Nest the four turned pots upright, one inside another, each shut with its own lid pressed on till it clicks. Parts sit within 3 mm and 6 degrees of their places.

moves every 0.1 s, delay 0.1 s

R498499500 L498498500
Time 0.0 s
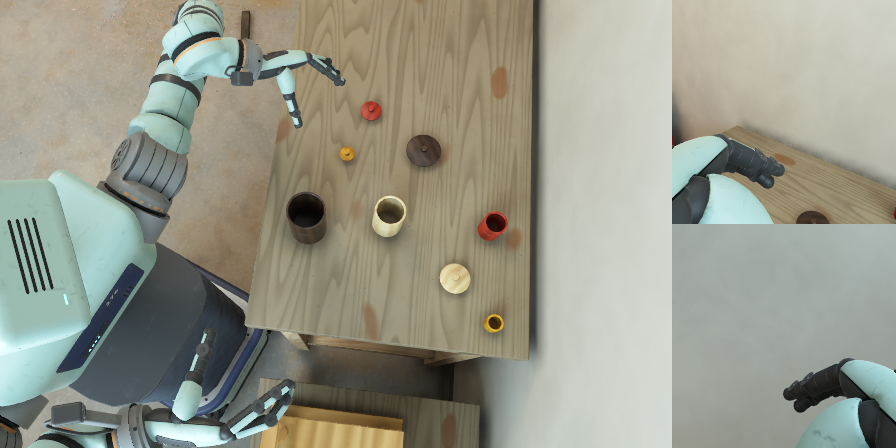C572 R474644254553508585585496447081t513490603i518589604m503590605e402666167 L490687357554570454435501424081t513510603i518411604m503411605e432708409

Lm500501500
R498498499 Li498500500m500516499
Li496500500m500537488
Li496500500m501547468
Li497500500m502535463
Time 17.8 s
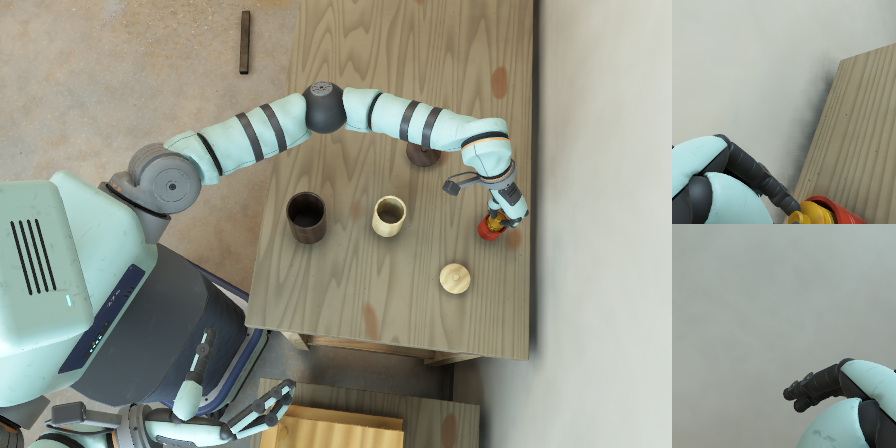C572 R474644254553508585585496447081t513490603i518589604m503590605e402666167 L574741326501600500423501564001t513470605i514450605m505463555e490711368

L498508500
L498503500
hold
Lt502493498
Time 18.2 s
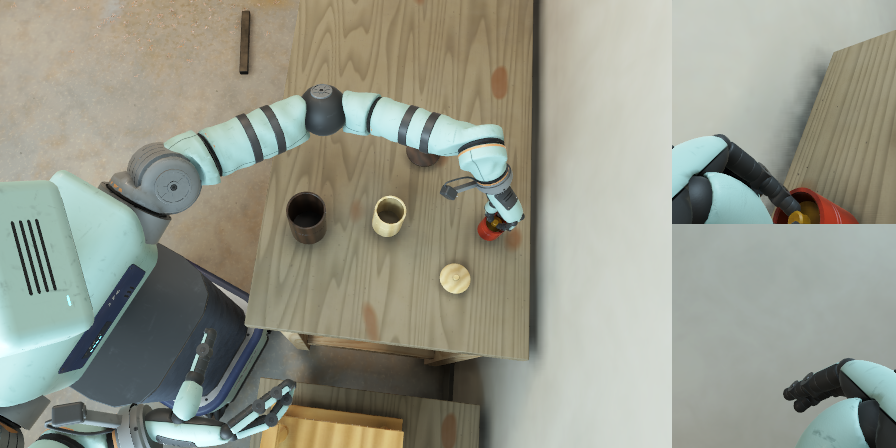C572 R474644254553508585585496447081t513490603i518589604m503590605e402666167 L574745326501600500423501564001t513470605i514450605m505463555e490714368

hold
hold
hold
hold
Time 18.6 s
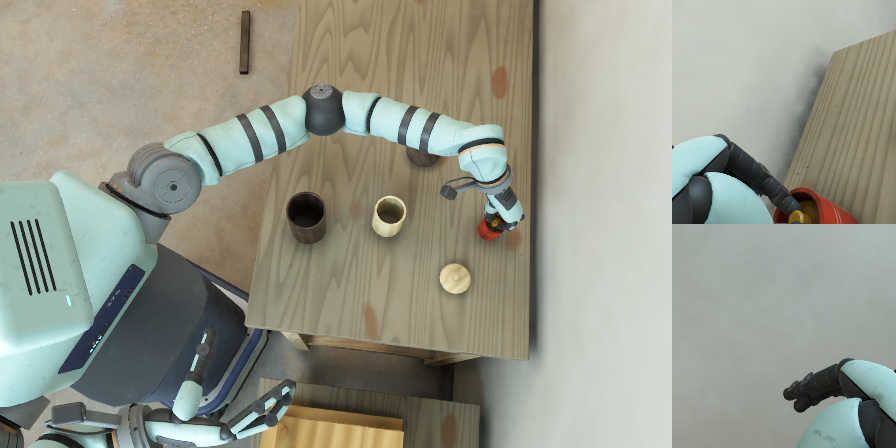C572 R474644254553508585585496447081t513490603i518589604m503590605e402666167 L574745326501600500423501564001t514470605i514450605m505463555e490714368

Lt500497499i500503499
Lt499500500i500501500
Lt500501500i500499500
Lt500502500i500498500
hold
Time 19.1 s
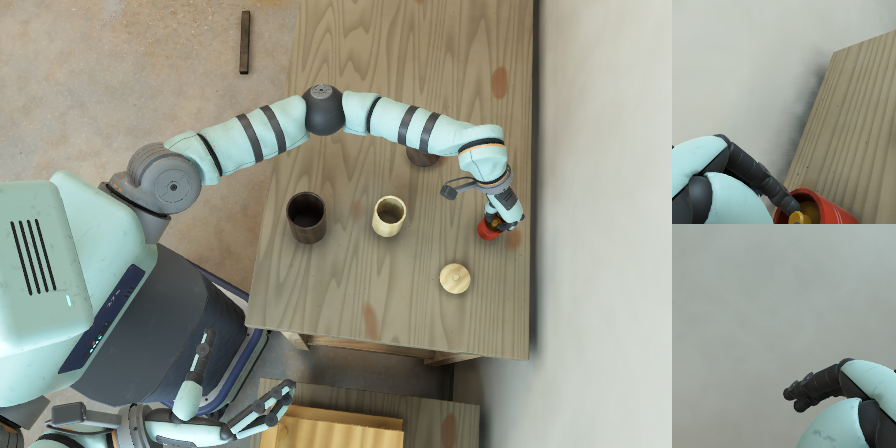C572 R474644254553508585585496447081t513490603i518589604m503590605e402666167 L574745326501600500423501564003t513472605i513448605m505463555e490714368

hold
L499497500t500495500i500504500m500500507
hold
L498494500t500496500i500503500
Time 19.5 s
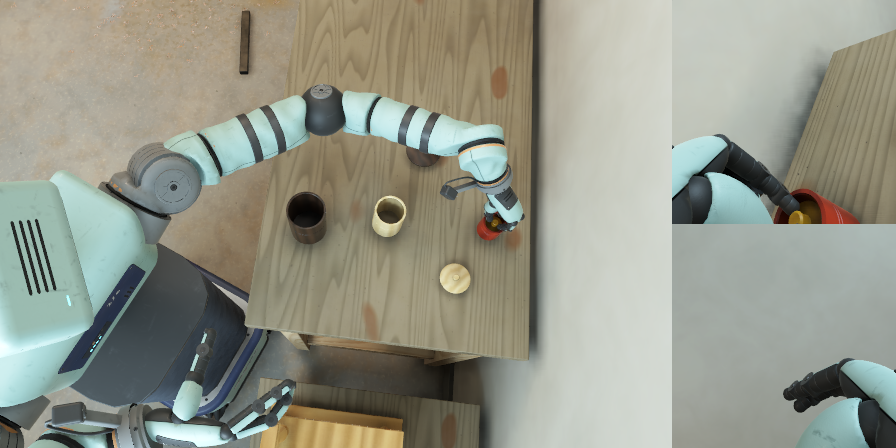C572 R474644254553508585585496447081t513490603i518589604m503590605e402666167 L574745326501600500423501564003t513472605i513448605m505464557e490714368

L498490500t500496498i500504498
L498485500t500498499i500502499m500500499
L498481499t500501500i501500500
L495481503500501500500i500499500
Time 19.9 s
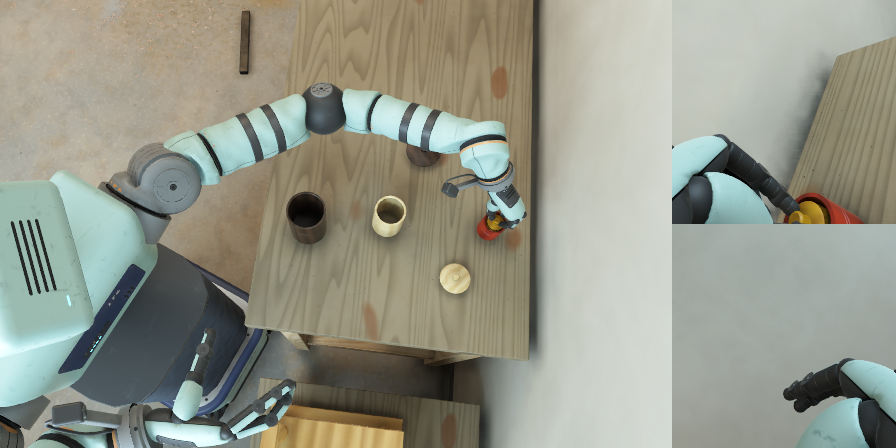C572 R474644254553508585585496447081t513490603i518589604m503590605e402666167 L574742326501600500423501564002t513471605i513449605m505463562e490712368

L488485511t500502500i500498500
L479491523500502500500t500502500i499497500
L471496532500503500500t500505500i500496500
L466499538500503500500t500509500i500492500m500500501e471495536
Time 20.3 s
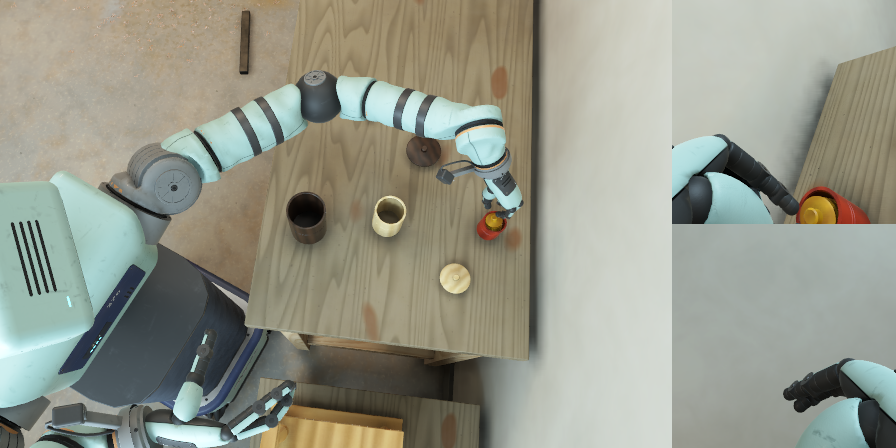C572 R474644254553508585585496447081t513490603i518589604m503590605e402666167 L570736331502600500424501565005t513473605i513447605m505463561e487709374

L464501540500503501500i500494500
L464502540500504501500
L464504538500504501500m500500501e465493529
L464504538500504501500e467502525
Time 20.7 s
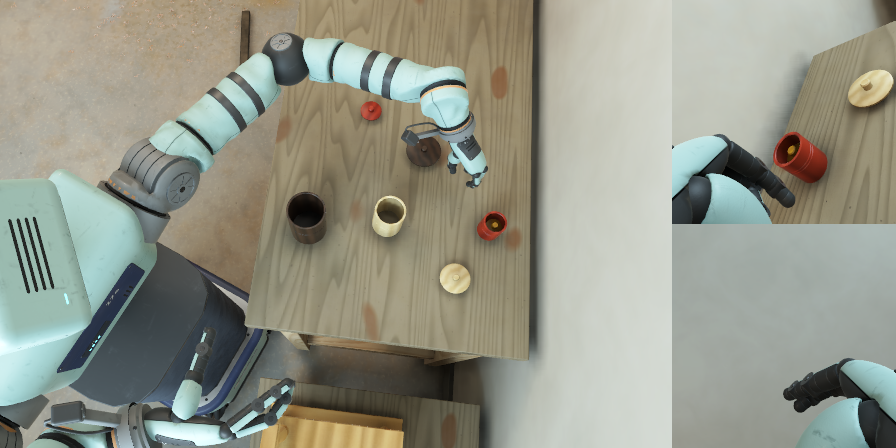C572 R474644255553508585585496447081t513490603i518589604m503590605e402666167 L555737348502600500428501569017t513481605i513440605m505463562e471704391

L464505539500504501500
L464505540500503501500
L464505540501503501500i500501500
L464506540501503501500
